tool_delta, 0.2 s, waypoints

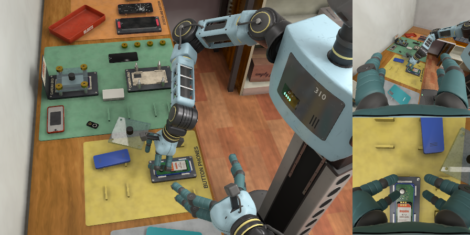R -24 1043 694, -38 92 -8, -20 0 98, 44, tips 19 -30 114, 19 30 114, -19 30 114, -19 -30 114. L 98 681 411, -41 28 87, 88 -13 46, 112, tips 19 66 131, 19 -66 131, -19 -66 131, -19 66 131. Base. Camera 1087, 4 76 64, 100 -5 0

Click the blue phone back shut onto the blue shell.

R555519521503502496499t500500500i500500500m500500500r500500500 L500500500 B500500500
